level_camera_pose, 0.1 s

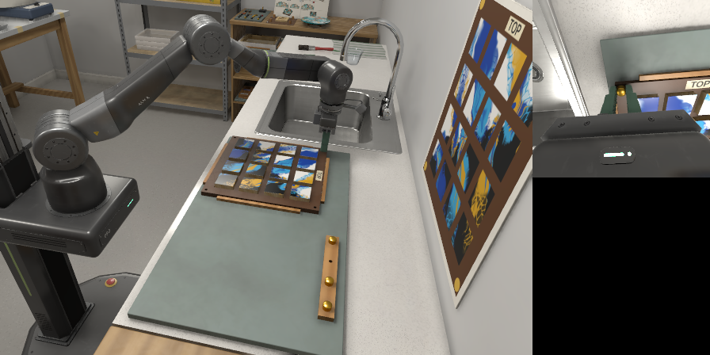R 211 597 1024, -1 100 0, -20 0 -98, 16. Base. Camera 642, 3 58 82, 100 -5 0
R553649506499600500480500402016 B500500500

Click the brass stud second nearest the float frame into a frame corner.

R553649506499600500480500402027
